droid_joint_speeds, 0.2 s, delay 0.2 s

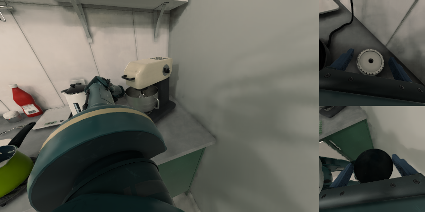R joints 72 105 -73 136 -48 48 -53, 319 -239 168, 29 73 -61, 93 -37 0, 100. L joints 56 94 -108 40 -111 50 99, 45 931 30, -47 67 -58, 83 56 -2, 90. Torso joints 412. Base. Head 62 33. Camera 71 79 460, 39 74 -54, 88 -47 0

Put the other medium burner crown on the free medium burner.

[0.00, -0.01, 0.00, 0.00, 0.00, 0.00, 0.01, 0.18, -0.01, 0.01, 0.00, 0.03, -0.03, -0.01, 0.05, 0.18, 0.000, 0.000, 0.000, 0.00, 0.00, 0.00]
